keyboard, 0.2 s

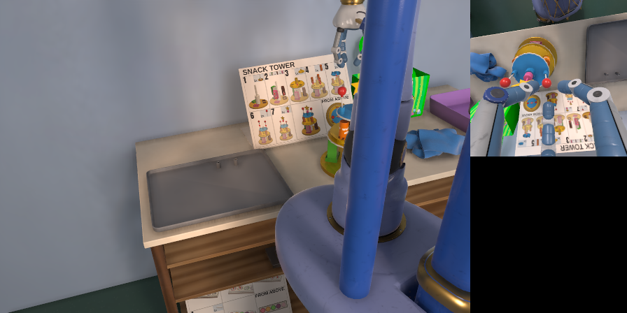R 284 339 1026, 0 100 0, -92 0 39, 31, tips 0 -24 147, 20 12 146, -21 12 146. Base. Camera 711, -4 52 85, 100 7 0

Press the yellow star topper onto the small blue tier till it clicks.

esc
